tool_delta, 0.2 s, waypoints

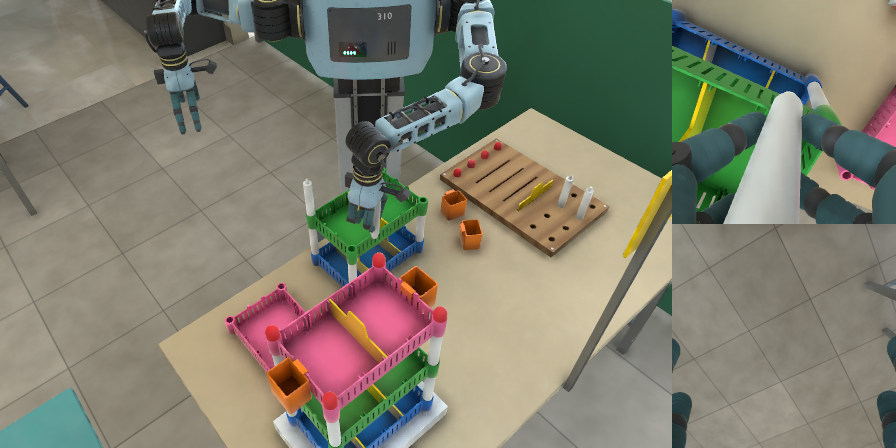R -405 820 1148, 0 100 0, 19 0 -98, 112, tips 19 -66 131, 19 66 131, -19 66 131, -19 -66 131. L 23 910 845, -2 100 4, -43 2 -90, 14, tips 18 15 130, 19 -16 131, -19 -6 127, -19 6 127. Base. Camera 1144, -4 74 68, 100 5 0

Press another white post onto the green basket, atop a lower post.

R500500500500500500500m500500500r500500500 L464532493500501517486t500490496i500517493m500506497r500493497
